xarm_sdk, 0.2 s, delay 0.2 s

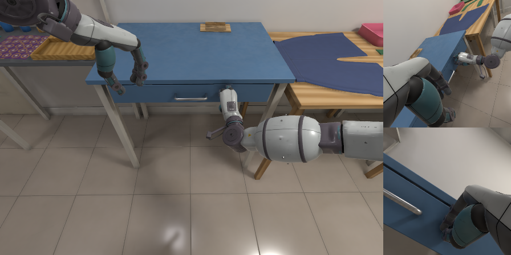R 884 -140 37, 87 1 -49, 49 0 87, 0, tips 20 47 152, 30 61 153, 6 61 153. L 620 158 304, 0 0 -100, -76 65 0, 30, tips 21 -33 153, 30 -84 155, 6 -84 155. Base. Head 0 50. Camera 230 0 593, 64 0 -77, 0 -100 0
right.set_servo_cartesian([884.0, -139.9, 36.7, 119.3, -0.1, 90.7])
right.set_gripper_position(0)
right.move_thumb(19.9, 47.0, 152.5)
right.move_index(29.8, 60.5, 153.4)
right.move_middle(6.1, 61.4, 152.6)
left.set_servo_cartesian([619.6, 158.0, 303.9, 179.8, 0.1, -130.3])
left.set_gripper_position(216)
left.move_thumb(21.0, -33.0, 153.2)
left.move_index(30.0, -83.5, 154.9)
left.move_middle(5.6, -83.7, 154.8)
base.move(0.0, 0.0, 0.0)
head.move(0.0, 50.1)

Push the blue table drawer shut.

right.set_servo_cartesian([820.6, -148.9, 46.1, 120.0, 0.0, 90.6])
right.set_gripper_position(318)
right.move_thumb(20.5, 21.5, 153.0)
right.move_index(30.6, 92.9, 155.6)
right.move_middle(6.0, 93.1, 154.8)
left.set_servo_cartesian([620.4, 158.2, 303.4, 179.8, 0.1, -130.3])
left.set_gripper_position(219)
left.move_thumb(21.0, -32.5, 153.5)
left.move_index(30.0, -82.6, 154.4)
left.move_middle(5.6, -83.6, 154.8)
base.move(0.3, 0.0, 0.0)
head.move(0.0, 50.0)
